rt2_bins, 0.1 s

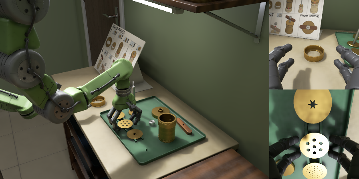R 425 -199 13, 0 0 -100, -93 36 0, 60, tips 18 -38 139, 18 38 139, -18 38 139, -18 -38 139. L 410 52 62, 96 -18 -20, -18 -98 0, 95, tips 18 55 146, 18 -56 147, -18 -55 147, -18 55 147. Base. Camera -255 -856 683, 66 58 -47, 65 -76 -3

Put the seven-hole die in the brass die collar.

0 128 128 128 128 128 128 146 128 132 124 128 124 122 128 124 122 128 132 122 128 128 128 128 128 128 63 128 128 128 128 128 128 128 128 128 128 128 128 128 128 128
